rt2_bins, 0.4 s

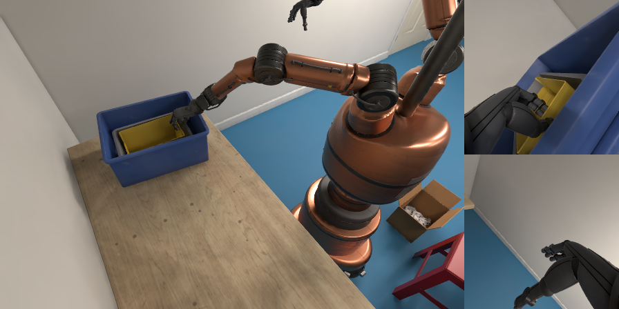R 539 27 1253, 0 0 -100, 100 0 0, 81, tips 13 -10 103, 18 89 104, 3 90 105, -11 90 102. L 528 643 979, 15 28 -95, -32 -90 -31, 11, tips 13 -27 104, 18 -51 105, 3 -49 105, -13 -46 102. Camera -309 905 1759, 55 -35 -75, -54 -84 0

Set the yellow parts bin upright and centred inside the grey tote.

0 128 128 128 128 128 128 0 128 128 128 128 128 128 128 128 128 128 128 128 128 128 156 128 128 128 210 128 126 128 128 128 128 128 128 128 129 127 128
